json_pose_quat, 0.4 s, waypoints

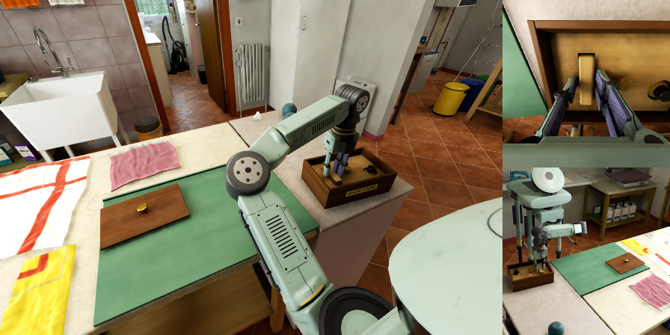R 609 -315 82, 1 0 -100, -17 -98 -1, 32. Base. Camera 204 181 567, 71 -34 -62, -45 -89 -3
{"arm": {"position": [0.609, -0.315, 0.082], "rotation": [0.003, -0.996, 0.087, -0.002], "gripper": 0.032}, "base": [0.000, 0.000, 0.000]}

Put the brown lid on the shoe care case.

{"arm": {"position": [0.612, -0.304, 0.117]}}
